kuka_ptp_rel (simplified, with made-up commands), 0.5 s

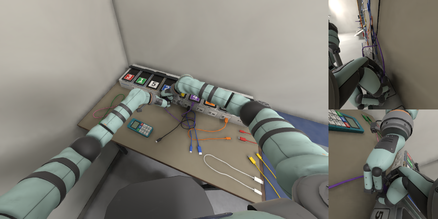R joints 61 39 -57 75 86 -55 -6, 592 -100 778, 6 -5 -100, 51 86 -1, 4, tips 14 28 90, 16 51 91, 6 38 53. L joints 54 7 -34 59 88 -58 -97, 583 -95 781, 62 -36 -69, 51 86 0, 0, tips 17 -31 89, 16 -47 89, 6 -37 56. Torso joints 217. Base. Head -9 46. Camera 153 -12 1329, 57 -10 -82, -15 -99 2

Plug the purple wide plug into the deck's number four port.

R: PTP_REL {A1 -0.19, A2 0.32, A3 -0.19, A4 1.24, A5 -1.56, A6 0.36, A7 1.60}
R: GRIP(0.0)
R: SET_thumb({thumb_x 0.1, thumb_y 1.8, thumb_z -1.0})
R: SET_index({index_x 0.0, index_y -1.1, index_z -1.0})
L: PTP_REL {A1 -2.23, A2 4.46, A3 -2.40, A4 9.38, A5 -0.88, A6 -0.83, A7 6.71}
L: GRIP(20.8)
L: SET_thumb({thumb_x -0.8, thumb_y 8.0, thumb_z 0.0})
L: SET_index({index_x -1.4, index_y -7.4, index_z 0.9})
L: SET_middle({middle_x 0.0, middle_y 0.2, middle_z 2.7})
